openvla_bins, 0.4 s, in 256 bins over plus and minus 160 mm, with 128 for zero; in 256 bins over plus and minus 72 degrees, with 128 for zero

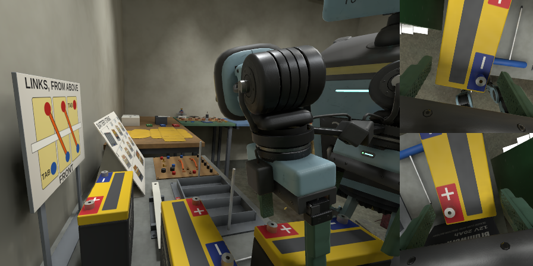R 123 139 266, 16 96 24, 21 20 -96, 92. L 242 138 294, -25 96 14, -21 -19 96, 92. Base. Camera 352, 5 -98 -19

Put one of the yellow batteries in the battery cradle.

129 148 131 128 128 128 213 128 148 130 128 128 128 213 128 128 128
